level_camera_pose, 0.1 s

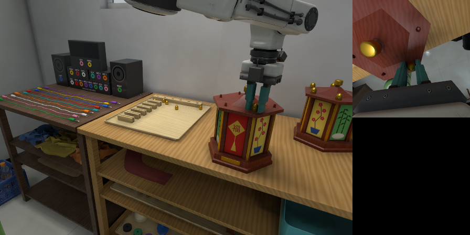R 228 205 582, 0 100 0, 75 0 -66, 25. Base. Camera 415, 1 39 92, 100 -3 0
R557551395500600500575500434025 B500500500

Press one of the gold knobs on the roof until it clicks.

R557547395500600500575500434033
